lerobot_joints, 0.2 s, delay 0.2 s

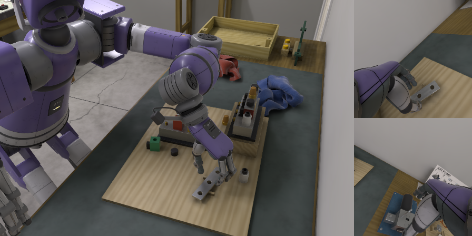R joints 35 93 38 117 93 -92 29, 417 -375 247, 0 0 -100, 100 0 0, 96, tips 15 -12 123, 21 106 124, 4 106 125, -13 107 122. L joints 115 27 -80 107 49 -89 74, 560 16 49, 0 0 -100, -100 5 0, 36, tips 15 -21 124, 24 -72 126, 6 -73 126, -10 -40 66. Torso joints 326. Base. Camera 790 -486 603, -44 68 -58, 84 55 0
{"right_j1.pos": 35.2, "right_j2.pos": 92.9, "right_j3.pos": 38.0, "right_j4.pos": 117.1, "right_j5.pos": 93.4, "right_j6.pos": -91.6, "right_j7.pos": 28.8, "right_grip.pos": 100, "right_thumb_x.pos": 14.9, "right_thumb_y.pos": -12.0, "right_thumb_z.pos": 123.1, "right_index_x.pos": 21.1, "right_index_y.pos": 105.6, "right_index_z.pos": 124.2, "right_middle_x.pos": 3.9, "right_middle_y.pos": 106.3, "right_middle_z.pos": 125.3, "right_ring_x.pos": -12.5, "right_ring_y.pos": 106.7, "right_ring_z.pos": 121.6, "left_j1.pos": 115.0, "left_j2.pos": 27.0, "left_j3.pos": -79.5, "left_j4.pos": 106.6, "left_j5.pos": 49.4, "left_j6.pos": -88.6, "left_j7.pos": 73.6, "left_grip.pos": 38, "left_thumb_x.pos": 15.2, "left_thumb_y.pos": -21.2, "left_thumb_z.pos": 124.5, "left_index_x.pos": 23.8, "left_index_y.pos": -72.3, "left_index_z.pos": 125.7, "left_middle_x.pos": 5.9, "left_middle_y.pos": -72.7, "left_middle_z.pos": 125.7, "left_ring_x.pos": -9.8, "left_ring_y.pos": -40.0, "left_ring_z.pos": 65.9, "t1.pos": 326.0, "forward.pos": 0.0, "left.pos": 0.0, "turn_left.pos": 0.0}

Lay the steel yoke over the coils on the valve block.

{"right_j1.pos": 35.2, "right_j2.pos": 92.8, "right_j3.pos": 38.0, "right_j4.pos": 117.1, "right_j5.pos": 93.4, "right_j6.pos": -91.6, "right_j7.pos": 28.8, "right_grip.pos": 100, "right_thumb_x.pos": 14.9, "right_thumb_y.pos": -12.0, "right_thumb_z.pos": 123.1, "right_index_x.pos": 21.1, "right_index_y.pos": 105.6, "right_index_z.pos": 124.3, "right_middle_x.pos": 3.9, "right_middle_y.pos": 106.3, "right_middle_z.pos": 125.3, "right_ring_x.pos": -12.6, "right_ring_y.pos": 106.7, "right_ring_z.pos": 121.6, "left_j1.pos": 114.4, "left_j2.pos": 26.9, "left_j3.pos": -79.9, "left_j4.pos": 106.4, "left_j5.pos": 48.6, "left_j6.pos": -88.2, "left_j7.pos": 73.8, "left_grip.pos": 38, "left_thumb_x.pos": 15.2, "left_thumb_y.pos": -21.3, "left_thumb_z.pos": 124.5, "left_index_x.pos": 24.0, "left_index_y.pos": -71.9, "left_index_z.pos": 125.6, "left_middle_x.pos": 5.9, "left_middle_y.pos": -72.7, "left_middle_z.pos": 125.7, "left_ring_x.pos": -9.9, "left_ring_y.pos": -40.5, "left_ring_z.pos": 65.2, "t1.pos": 326.0, "forward.pos": -0.1, "left.pos": -0.1, "turn_left.pos": 0.0}
